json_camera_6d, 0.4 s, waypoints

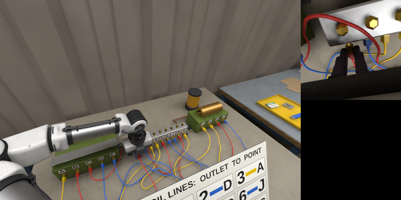R -53 250 620, -1 79 62, 93 -23 30, 15. Base. Camera 628, 0 -79 -61
{"arm": {"position": [-0.053, 0.250, 0.620], "rotation": [-0.376, -0.576, 0.726, 0.926, -0.228, 0.300], "gripper": 0.015}, "base": [0.000, 0.000, 0.000]}

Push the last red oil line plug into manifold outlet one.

{"arm": {"position": [-0.055, 0.242, 0.630], "rotation": [-0.376, -0.576, 0.726, 0.926, -0.228, 0.299], "gripper": 0.000}, "base": [0.000, 0.000, 0.000]}
